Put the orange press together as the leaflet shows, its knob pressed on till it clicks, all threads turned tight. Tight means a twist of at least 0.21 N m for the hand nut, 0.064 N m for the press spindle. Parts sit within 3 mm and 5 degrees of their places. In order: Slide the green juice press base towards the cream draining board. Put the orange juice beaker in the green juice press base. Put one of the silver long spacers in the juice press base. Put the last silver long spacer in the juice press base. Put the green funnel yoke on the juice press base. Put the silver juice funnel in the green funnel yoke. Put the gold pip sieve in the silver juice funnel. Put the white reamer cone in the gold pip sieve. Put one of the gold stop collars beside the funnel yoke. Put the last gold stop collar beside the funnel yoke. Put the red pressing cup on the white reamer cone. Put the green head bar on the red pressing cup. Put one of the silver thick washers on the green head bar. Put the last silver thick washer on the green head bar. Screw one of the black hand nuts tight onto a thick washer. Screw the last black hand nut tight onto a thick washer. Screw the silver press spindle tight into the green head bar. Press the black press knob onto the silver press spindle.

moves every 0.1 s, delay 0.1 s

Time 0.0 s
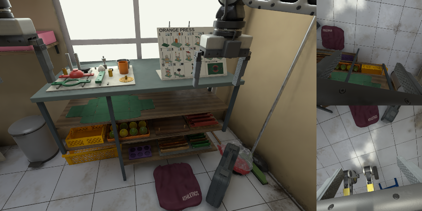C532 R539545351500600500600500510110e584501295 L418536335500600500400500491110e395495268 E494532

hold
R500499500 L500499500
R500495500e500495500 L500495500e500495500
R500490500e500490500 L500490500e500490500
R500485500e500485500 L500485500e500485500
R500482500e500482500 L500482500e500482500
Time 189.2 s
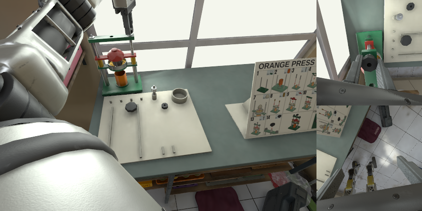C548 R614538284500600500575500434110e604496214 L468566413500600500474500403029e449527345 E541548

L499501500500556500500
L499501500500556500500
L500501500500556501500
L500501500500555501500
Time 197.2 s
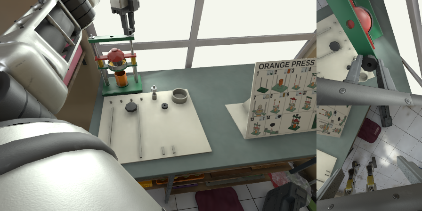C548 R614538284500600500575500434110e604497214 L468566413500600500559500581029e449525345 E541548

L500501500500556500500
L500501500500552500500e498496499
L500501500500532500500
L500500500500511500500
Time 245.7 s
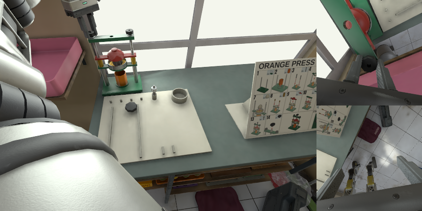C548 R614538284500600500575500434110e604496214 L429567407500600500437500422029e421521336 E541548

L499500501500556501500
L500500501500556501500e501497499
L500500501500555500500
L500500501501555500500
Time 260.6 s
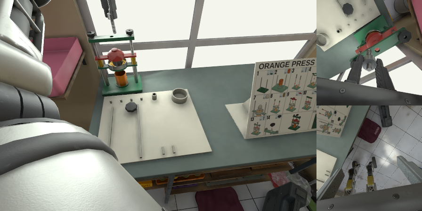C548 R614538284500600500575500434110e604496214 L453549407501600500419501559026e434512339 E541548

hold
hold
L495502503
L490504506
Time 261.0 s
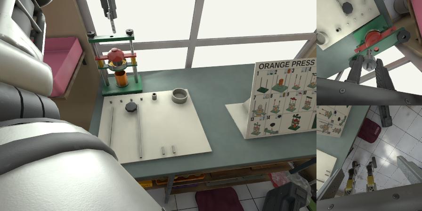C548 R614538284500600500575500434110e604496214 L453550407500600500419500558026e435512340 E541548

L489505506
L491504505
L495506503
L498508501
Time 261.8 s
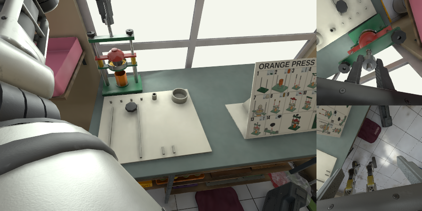C548 R614538284500600500575500434110e604496214 L449556410500600500419500558026e436515340 E541548

L500505499
hold
hold
hold
L500501500500520500500e500498499
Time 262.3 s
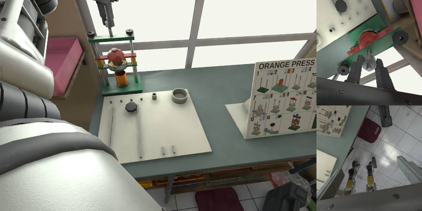C548 R614538284500600500575500434110e604496214 L449558410500600500419500559026e435516340 E541548

L500501500500540500500
L500501500500547500500
L500501500500547500500
L500501500500547500500
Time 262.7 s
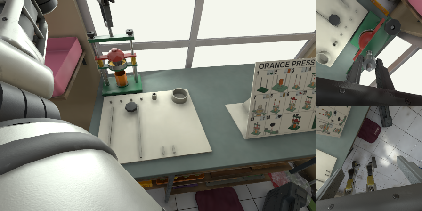C548 R614538284500600500575500434110e604496214 L449558410500600500454500589026e435515340 E541548

L500501500500547500500e499500499
L500501500500547500500
L500501500500547500500
L500501500500547500500
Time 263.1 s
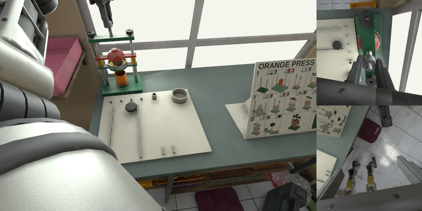C548 R614538284500600500575500434110e604496214 L449558410500600500523500597026e435516340 E541548

L500501500500547500500e499499498
L500501500500547500500
L500501500500547500500
L500501499500547500500
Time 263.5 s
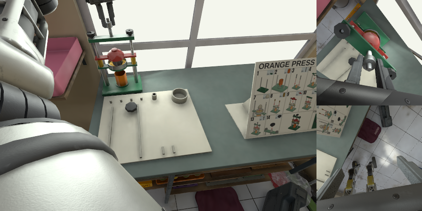C548 R614538284500600500575500434110e604496214 L449558410500600500586500551026e435516340 E541548

L500501499500544500500
L500501499500527500500
L500501499500510500500
hold
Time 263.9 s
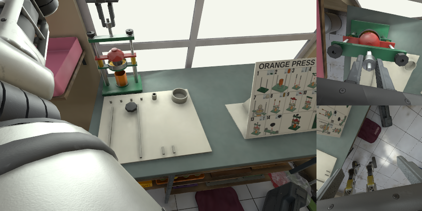C548 R614538284500600500575500434110e604496214 L449558410500600500600500504026e434516340 E541548

hold
L500501499500499500510
L500501499500495500500
L500501500500477500500e500497499
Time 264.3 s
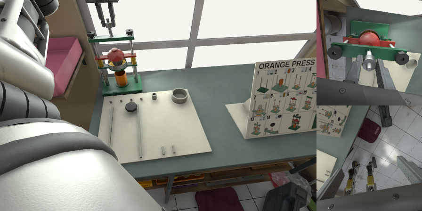C548 R614538284500600500575500434110e604496214 L449558410500600500600500502036e434517340 E541548

L500500501500457500500
L500499501501448500500
L500500500500447500500
L499500500500447500500
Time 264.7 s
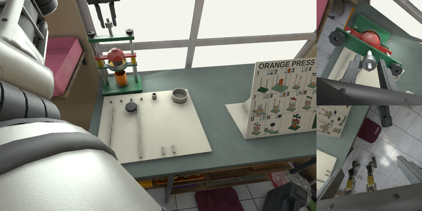C548 R614538284500600500575500434110e604496214 L449559410500600500585500553036e434516340 E541548

L500500500500446500500e500497499
L500500500500446500500
L500499500500447500500
L500500500500447500500
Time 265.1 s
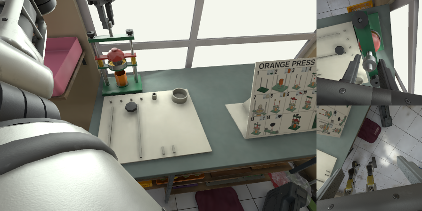C548 R614538284500600500575500434110e604496214 L449558410500600500520500598036e434515340 E541548

L500500500500446500500
L500500500500446500500e500498499
L500500500500447500500
L501500500500447500500
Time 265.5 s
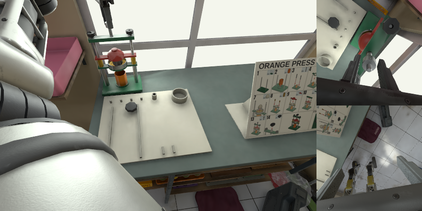C548 R614538284500600500575500434110e604496214 L448559410500600500443500582036e434516340 E541548

L500501500500447499500
L500500500500447500500e500499499
L499500500500446500500
L500499500500446500500
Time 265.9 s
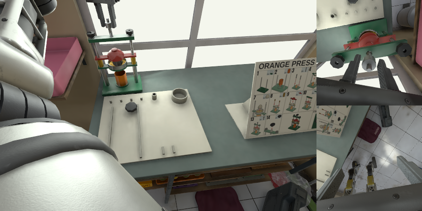C548 R614538284500600500575500434110e604496214 L449559410500600500400500507036e434515340 E541548

L500500500500447500500e500498499
L500500500500447500500
L501500500500447500500
L500501499500446500500
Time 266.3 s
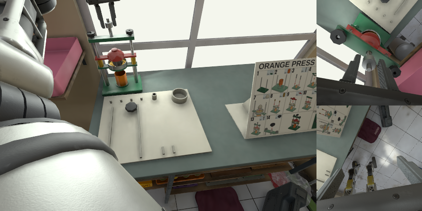C548 R614538284500600500575500434110e604496214 L449559410500600500420500440036e434515340 E541548

L500500500500446500500e499498498
L500500500500447500500
L500500500500447500500
L500500500500447500500
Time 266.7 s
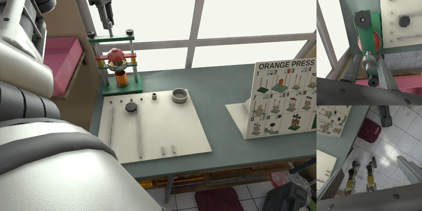C548 R614538284500600500575500434110e604496214 L449559410500600500487500401036e435515340 E541548

L499500500501450500500e498498500
L500500500501469500500
L500500500500489500479
L500500500
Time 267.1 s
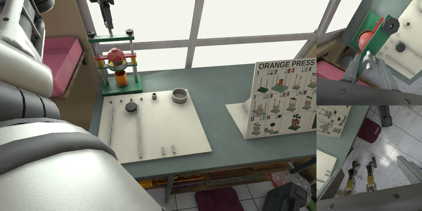C548 R614538284500600500575500434110e604496214 L449559410500600500552500415036e434514340 E541548

L500500500500504500500
L500500500500523500500
L500501500500542500500
L501501500500551500500
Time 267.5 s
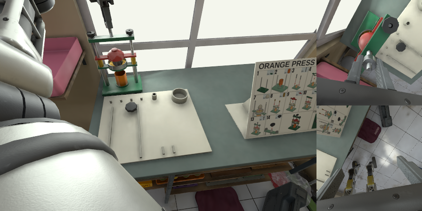C548 R614538284500600500575500434110e604496214 L448559410500600500540500408026e434515340 E541548

L501501499500553500500e499499500
L501501499500554500500
L501501499500554500500
L500501499500554500500
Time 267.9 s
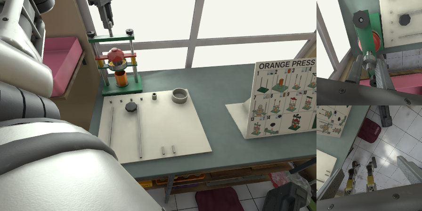C548 R614538284500600500575500434110e604496214 L449559410500600500463500407026e434515340 E541548

L500501499500553500500
L500501499500553500500e500498500
L500501499500554500500
L500501499500554501500
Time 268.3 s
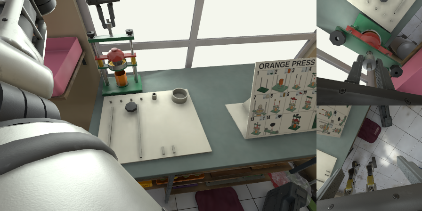C548 R614538284500600500575500434110e604496214 L449559410500600500408500462026e434515340 E541548

L500501498500553501500
L500501498500553500500
L500501498500553500500
L499501499500553501500e500498500
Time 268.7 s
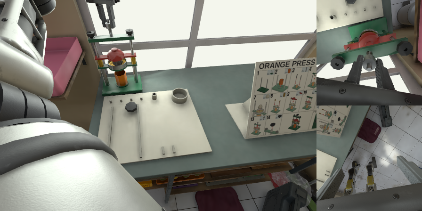C548 R614538284500600500575500434110e604496214 L449559410500600500408500540026e434516340 E541548

L499501499500554501500
L499501499500554501500
L499501499500553501500
L499501499500553501500
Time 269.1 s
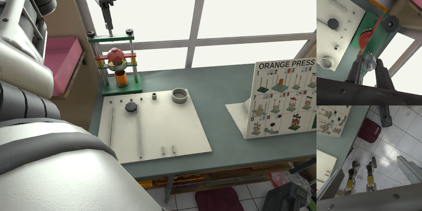C548 R614538284500600500575500434110e604496214 L449560410501600500466500594026e434516340 E541548

L499501499500553501500
L499501499501553500500e497498500
L499501499501553500500
L499501500501554501500
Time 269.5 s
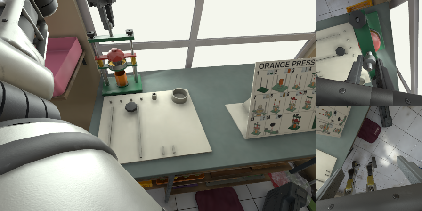C548 R614538284500600500575500434110e604496214 L449560410501600500544500590026e434516340 E541548

L499501500501554500500
L499501500500553500500
L499501500500549500500
L499500500501531500500e497497499
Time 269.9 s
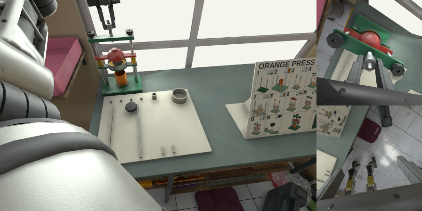C548 R614538284500600500575500434110e604496214 L449560410500600500595500531026e434517340 E541548

L500500500500511500500
hold
hold
L500500500500500500510
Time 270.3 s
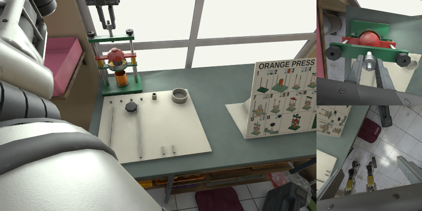C548 R614538284500600500575500434110e604496214 L449560410500600500600500504026e434516340 E541548

L500500500500496500500
L500500500500477500500
L500500500500457500500
L500500500500449500500
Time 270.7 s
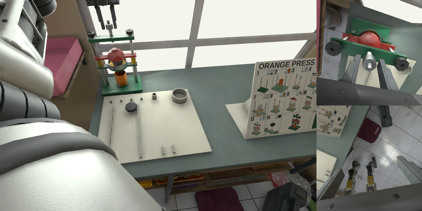C548 R614538284500600500575500434110e604496214 L449560410500600500596500527036e434516340 E541548

L500500500500447500500
L500500500500446500500e499499498
L500500500500446500500
L500500500500447500500
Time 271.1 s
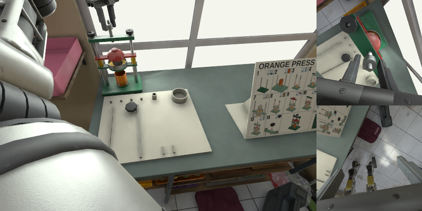C548 R614538284500600500575500434110e604496214 L449560410500600500539500592036e433517340 E541548

L500501500500447500500
L500500500500447500500e500497499
L500500500500446500500
L500499500500446500500
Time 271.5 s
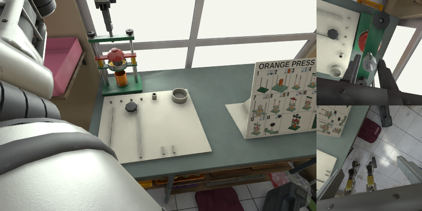C548 R614538284500600500575500434110e604496214 L449560410500600500460500592036e434516340 E541548

L500500500500447500500
L500500500500447500500
L500500500500447499500e499497498
L500500500500447499500
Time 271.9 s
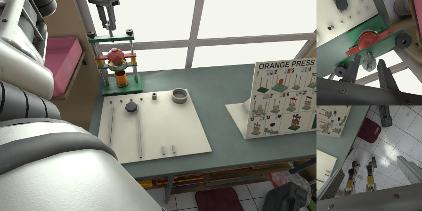C548 R614538284500600500575500434110e604496214 L449560410500600500410500545036e434517340 E541548

L500500500500446500500
L500501500500446500500
L500500500500447500500
L500500500500447500500e500497498
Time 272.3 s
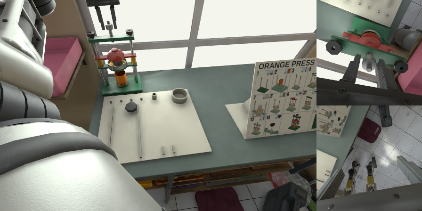C548 R614538284500600500575500434110e604496214 L449560410500600500406500466036e433516340 E541548

L500500500500447500500
L500499500500447500500
L500500500500446500500
L500500500500446500500
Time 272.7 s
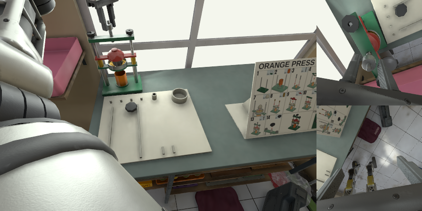C548 R614538284500600500575500434110e604496214 L449560410500600500459500409036e434515340 E541548

L500500500500447500500e500498498
L500500500500447500500
L501500500500450499500
L500500500500469500500
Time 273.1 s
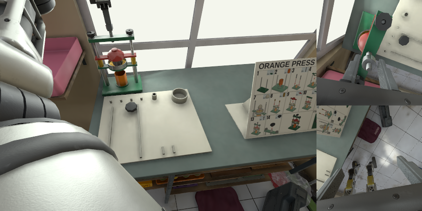C548 R614538284500600500575500434110e604496214 L449560410500600500537500407036e434515340 E541548

L499500500500489500479
hold
L500500500500504500500
L500501500500523500500
